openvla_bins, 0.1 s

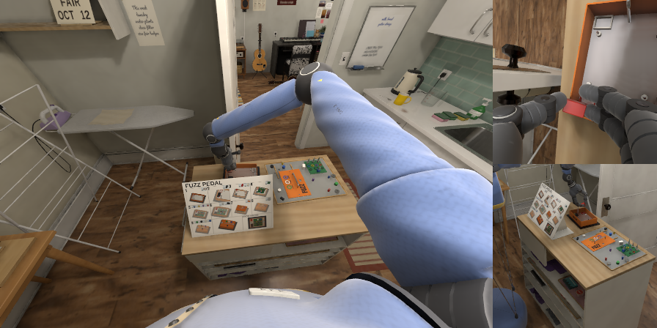R -92 -14 1038, 15 23 96, 13 96 -25, 19, tips 0 -22 176, 15 15 175, -15 23 179. Base. Camera 868, 0 -68 -73

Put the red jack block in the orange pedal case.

128 133 134 126 127 127 6 128 128 128 128 128 128 128 128 128 128 128 128
